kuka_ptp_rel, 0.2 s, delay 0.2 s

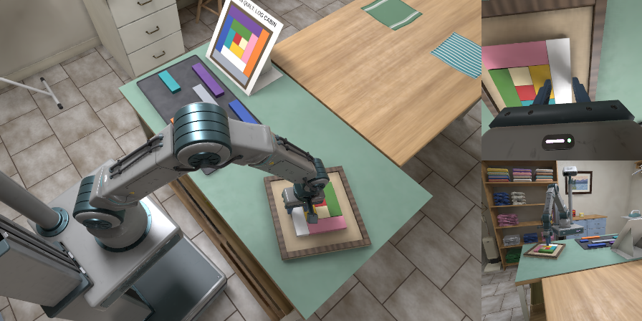R joints 45 40 8 100 -8 41 -86, 464 -334 48, 0 0 -100, -80 60 0, 42. Torso joints 556. Base. Camera 64 -461 973, 38 35 -86, 69 -73 1

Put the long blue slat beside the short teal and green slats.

PTP_REL {A1 -3.37, A2 -2.26, A3 0.67, A4 1.56, A5 -0.05, A6 0.69, A7 2.59}
GRIP(47.6)
